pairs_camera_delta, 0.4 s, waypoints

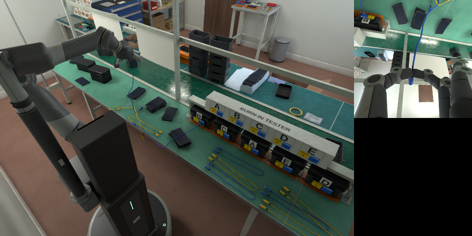R -241 -346 1286, 37 11 92, -85 -35 39, 0, tips 0 -13 158, 30 107 171, 0 7 160, -30 95 176. Base. Camera 1868, -3 -74 -68

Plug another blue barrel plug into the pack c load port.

position x=+7 y=-57 z=-56 rotation rx=+4.0 ry=+6.5 rz=+1.7 grip=+1 thumb thumb_x=+0 thumb_y=+11 thumb_z=-7 index index_x=+0 index_y=+1 index_z=+0 middle middle_x=+0 middle_y=-17 middle_z=-11 ring ring_x=+0 ring_y=+0 ring_z=-1 | base forward=+0 left=+0 turn_left=+0.0
